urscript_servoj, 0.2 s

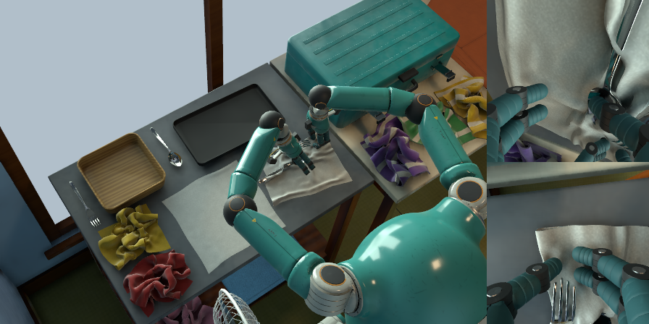R joints 108 47 -71 79 86 -93 -124, 587 -122 798, -2 -6 -100, -100 2 2, 10, tips 0 -14 146, 12 12 146, -12 13 147. L joints 104 37 -62 72 -74 86 58, 525 -25 810, -31 -37 -87, 94 -2 -33, 40, tips 0 29 146, 12 -27 147, -12 -27 147. Torso joints 353. Base. Camera -211 707 2466, 43 -29 -85, -53 -85 2
servoj([1.8835, 0.8210, -1.2311, 1.3767, 1.5050, -1.6313, -2.1573]) # right
rq_move(235) # right
set_thumb([0.000, -0.014, 0.146]) # right
set_index([0.012, 0.012, 0.146]) # right
set_middle([-0.012, 0.013, 0.147]) # right
servoj([1.8108, 0.6495, -1.0861, 1.2579, -1.2851, 1.5059, 1.0153]) # left
rq_move(175) # left
set_thumb([0.000, 0.029, 0.146]) # left
set_index([0.012, -0.027, 0.147]) # left
set_middle([-0.012, -0.027, 0.147]) # left
set_torso([0.353])
set_base([0.000, 0.000, 0.0000])

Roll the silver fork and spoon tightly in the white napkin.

servoj([1.8755, 0.8125, -1.2372, 1.3619, 1.5039, -1.6264, -2.1670]) # right
rq_move(217) # right
set_thumb([0.000, -0.022, 0.148]) # right
set_index([0.012, 0.013, 0.146]) # right
servoj([1.8067, 0.6543, -1.0873, 1.2504, -1.2800, 1.5158, 1.0087]) # left
rq_move(173) # left
set_thumb([0.000, 0.030, 0.146]) # left
set_index([0.012, -0.028, 0.147]) # left
set_middle([-0.012, -0.028, 0.147]) # left
